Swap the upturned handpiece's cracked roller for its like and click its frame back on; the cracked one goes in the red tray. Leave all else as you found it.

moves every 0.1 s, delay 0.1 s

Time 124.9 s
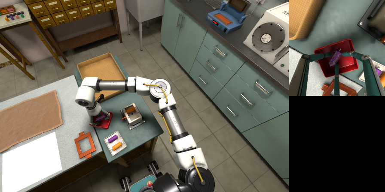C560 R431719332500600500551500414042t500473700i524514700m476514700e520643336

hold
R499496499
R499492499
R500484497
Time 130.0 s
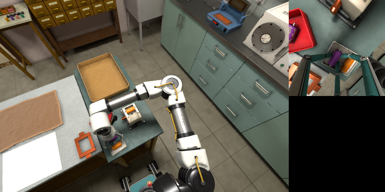C560 R454719299500600500557500418028t500477700i515511698m485511698e532640339

R500489499
R500480499e503487498
R502472501
R508466508500501500500t500507498i498495499m501495499
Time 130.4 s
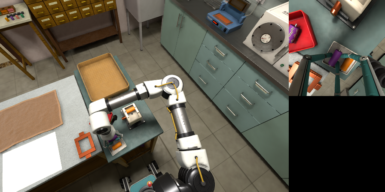C560 R454715299500600500557500418027t500477700i515511698m486511698e533636339

R517465518500502500500
R527467528500503500500
R535470536500503500500
R539474541500504500500
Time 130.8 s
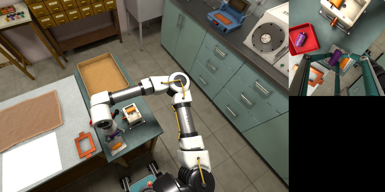C560 R460705305500600500555500417027t500477700i515511698m485511698e545632339

R540478543500504499500
R540484542500504499500
R538490540501504499500
R534495536501504500500
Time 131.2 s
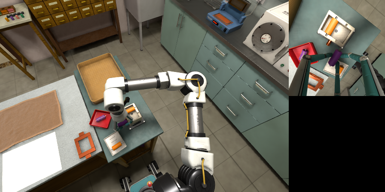C560 R473698319500600500551500414027t500477700i515511698m485511698e561633338

R530499532e537504494
R522505524500502499500e528507496
R515510516e520506497
R508511508501501499500e511507499
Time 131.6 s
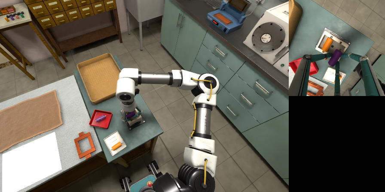C560 R482698330500600500549500413027t500477700i515511698m485511698e571634337

R503510503
hold
hold
hold
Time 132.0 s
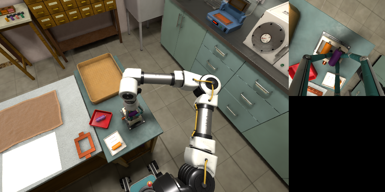C560 R484702332500600501548500412027t500477700i515511698m485511698e572635337

hold
Ri499495499m500495500
hold
hold
R500502498499500500500
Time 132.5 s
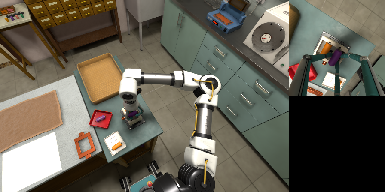C560 R484702332500600501548501412028t500477700i515511698m485511699e572635337

R500506498
R500509499
R500510499500500501500
R499509499
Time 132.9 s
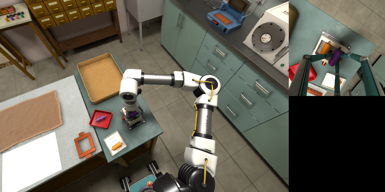C560 R484704331500600500548500412028t500477700i515511698m485511699e572637337

R499508498
R499507498
R499506498
Rt500508498i500494499m501495499
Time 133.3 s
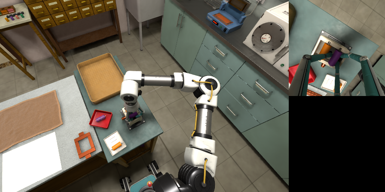C560 R484707331499600500548500412028t500477700i515511698m485511699e573638337

hold
R500500499
hold
hold
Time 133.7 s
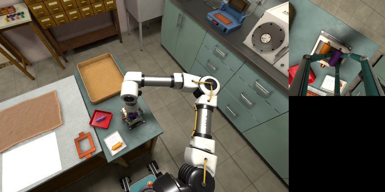C560 R484708332499600500548500412027t500477700i515511698m485511699e573639337

Rt500507498i497497499m503496498
hold
hold
Rt500506499i499497500m502497500
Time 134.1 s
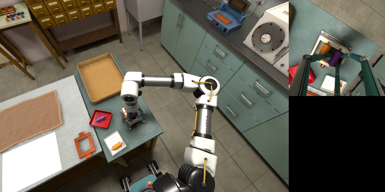C560 R484708332499600500548500412027t500477699i514511698m486511698e573639337

Rt500503499i502499500m498499500
Rt500499500i506501501m494501501
Rt500498500i507502501m493502501
Ri508502501m492502501
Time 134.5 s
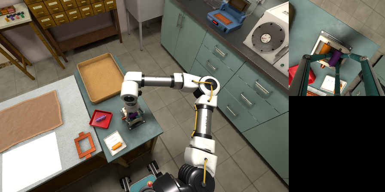C560 R484708332499600500548500412029t500475700i515511698m484511698e573639337

Rt500499500i509502502m491502502
Ri510502502m490502502
Ri512502502m489502502
R500497498t500501500i513503502
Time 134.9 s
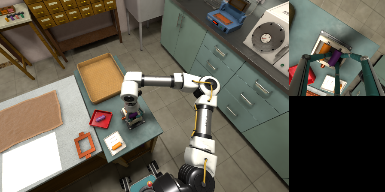C560 R484708332499600500548500412031t500474700i516511698m484511698e573639337

R500493498i514503503m488503503
R499487498i514503503m487503503
R497479498i513503503m488503503
R490475495t500495500i518505502m483505502
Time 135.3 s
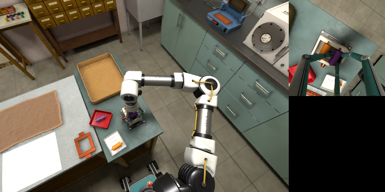C560 R484706331500600500548500412035t500474700i519512699m481512699e573638337

R480477490t500494500i515506501m484506501
R466485484t500496500i499501499m498502499
R454492479t500493500i497502498m502502498
R445498475t500492500m502501499e446492505
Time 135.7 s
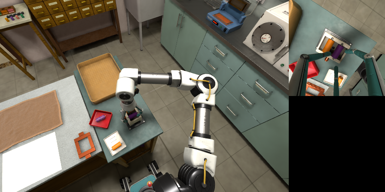C560 R477699328499600500548500412059t500469700i534517701m466518701e562634338

R441502473t500488500i505505499m495504499e440492502
R440505473t500496500i502502500m499501500
R440507472t500494500i505503500m495503500
R440509472t500497500
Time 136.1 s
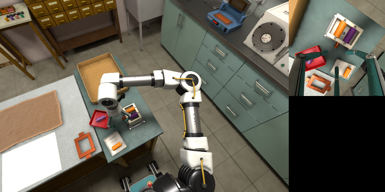C560 R458700320500600500548500412070t500459700i535521699m464520700e542631339

R440511473t500491500i508505500m492505500
R440511473t500497500i503502500m497502500
R440511472t500493500i506504500m494504500
R441511472t500490500i509505500m491505500
